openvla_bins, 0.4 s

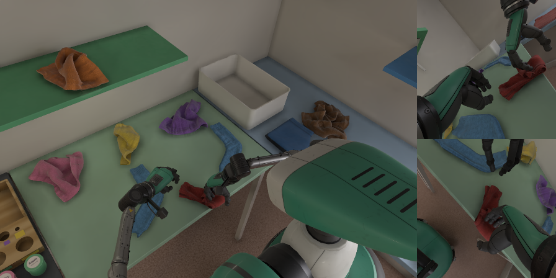R 39 224 1145, 17 79 58, -81 -23 54, 55, tips 14 14 124, 21 83 125, 4 84 125, -13 80 122, -28 82 109. L -131 165 1136, 20 30 93, -51 84 -16, 14, tips 15 -32 124, 21 -61 125, 4 -62 125, -13 -61 122, -28 -64 109. Base. Camera 1015, 9 -68 -72

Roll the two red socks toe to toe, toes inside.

139 135 122 130 130 135 170 129 125 128 128 130 128 128 130 128 128 130 128 128 130 128 128 128 128 128 128 128 37 128 128 128 128 128 128 128 128 128 128 128 128 128 128 128 128 128 128
